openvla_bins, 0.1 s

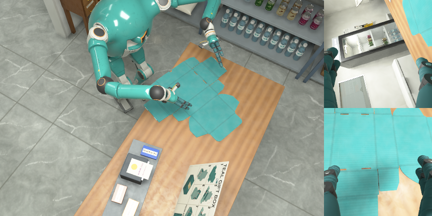R 94 -57 1642, 50 6 86, 63 66 -42, 126, tips 0 -75 146, 12 74 147, -12 74 147. L 317 -263 1646, 29 91 -29, 24 23 94, 126, tips 0 75 145, 12 -74 147, -12 -74 147. Base. Camera 1572, 4 -44 -89

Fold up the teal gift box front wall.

128 128 128 128 128 128 255 128 128 128 128 128 128 128 128 128 110 137 133 135 97 139 255 128 128 128 128 128 128 128 128 128 128 128 128
